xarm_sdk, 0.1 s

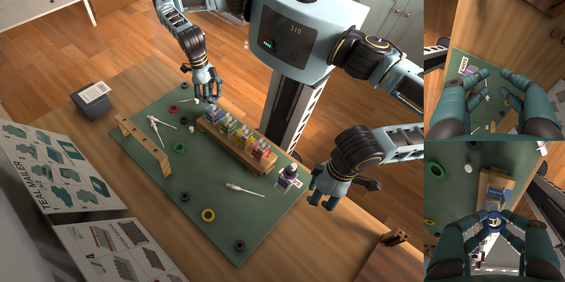R 325 -109 969, -8 33 -94, -97 -25 -1, 19, tips 19 -18 130, 19 18 130, -19 17 130, -19 -17 130. L 408 365 1025, 0 0 -100, 91 42 0, 16, tips 19 17 131, 19 -16 131, -19 -16 131, -19 17 131. Base. Camera 793 360 1659, -40 -40 -83, -71 70 1
right.set_servo_cartesian([325.0, -108.9, 969.3, -179.5, 20.0, -75.1])
right.set_gripper_position(148)
right.move_thumb(19.0, -17.7, 130.1)
right.move_index(18.6, 18.0, 130.2)
right.move_middle(-18.6, 17.2, 130.0)
right.move_ring(-18.6, -16.6, 130.1)
left.set_servo_cartesian([407.8, 364.7, 1025.1, -179.9, 0.1, 115.0])
left.set_gripper_position(123)
left.move_thumb(18.6, 16.5, 131.1)
left.move_index(18.6, -15.8, 130.8)
left.move_middle(-18.6, -16.2, 131.1)
left.move_ring(-18.6, 16.6, 130.9)
base.move(0.0, 0.0, 0.0)

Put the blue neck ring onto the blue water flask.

right.set_servo_cartesian([326.5, -109.1, 967.0, -179.9, 20.4, -75.3])
right.set_gripper_position(35)
right.move_thumb(18.6, -13.3, 128.5)
right.move_index(18.6, 7.5, 126.6)
right.move_middle(-18.6, 8.5, 127.1)
right.move_ring(-18.6, -7.7, 127.1)
left.set_servo_cartesian([407.8, 364.7, 1025.2, -179.9, 0.1, 115.0])
left.move_thumb(18.6, 16.7, 130.4)
left.move_index(18.6, -16.1, 130.9)
left.move_middle(-18.6, -16.2, 131.0)
left.move_ring(-18.6, 16.7, 130.7)
base.move(-0.1, -0.1, 0.0)
